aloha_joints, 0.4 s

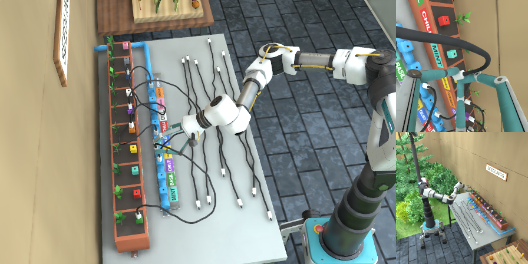R joints 72 31 -80 102 26 -72 109, 789 -57 1019, 78 7 -62, 53 -58 61, 11, tips 0 -13 198, -8 6 193, -12 3 198. Torso joints 360. Base. Camera 644 887 2294, 0 -62 -78, -100 0 0
[1.265, 0.543, -1.388, 1.772, 0.450, -1.252, 1.901, 0.06, 0.000, -0.013, 0.198, -0.008, 0.006, 0.193, -0.012, 0.003, 0.198, 0.360, 0.000, 0.000, 0.000]

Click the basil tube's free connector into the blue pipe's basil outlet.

[1.015, 0.517, -1.366, 1.709, 0.064, -1.157, 2.309, 0.26, 0.000, 0.021, 0.183, -0.028, -0.016, 0.176, 0.030, -0.017, 0.174, 0.361, 0.000, 0.000, 0.000]
